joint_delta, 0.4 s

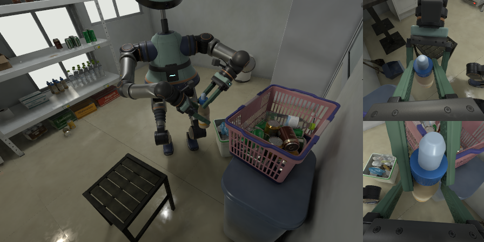R joints 72 6 -57 62 -90 74 -45, 538 98 821, -1 71 -71, 100 1 0, 80. L joints 69 38 -48 86 -81 75 -35, 539 87 893, 19 -74 -64, -97 -25 0, 36. Torso joints 165. Camera 1131 -57 1297, -77 6 -63, 15 98 -9

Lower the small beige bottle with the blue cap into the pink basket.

R512528511525514524509500 L498513507496511507485495
